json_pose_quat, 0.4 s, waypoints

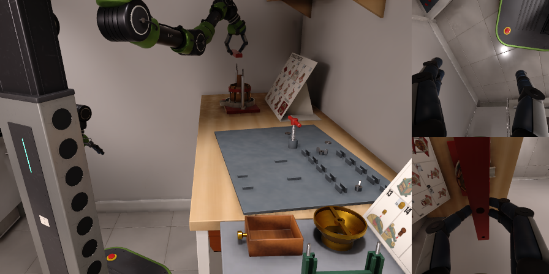R 836 -219 1180, 16 14 -98, -57 82 3, 25, tips 0 -22 144, 12 21 146, -12 20 147. L 192 221 746, 30 0 -95, -95 0 -30, 126, tips 0 75 145, 12 -74 147, -12 -74 147. Base. Camera -629 -921 1339, 80 49 -36, 51 -86 -4
{"right": {"position": [0.836, -0.219, 1.180], "rotation": [0.097, -0.293, 0.950, 0.044], "gripper": 0.025, "thumb": [0.000, -0.022, 0.144], "index": [0.012, 0.021, 0.146], "middle": [-0.012, 0.020, 0.147]}, "left": {"position": [0.192, 0.221, 0.746], "rotation": [0.107, -0.698, 0.700, -0.106], "gripper": 0.126, "thumb": [0.000, 0.075, 0.145], "index": [0.012, -0.074, 0.147], "middle": [-0.012, -0.074, 0.147]}, "base": [0.000, 0.000, 0.000]}

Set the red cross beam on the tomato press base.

{"right": {"position": [0.842, -0.208, 1.132], "rotation": [0.100, -0.293, 0.950, 0.042], "gripper": 0.010, "thumb": [0.000, 0.006, 0.131], "index": [0.012, -0.004, 0.136], "middle": [-0.012, -0.006, 0.135]}, "left": {"position": [0.191, 0.221, 0.746]}}
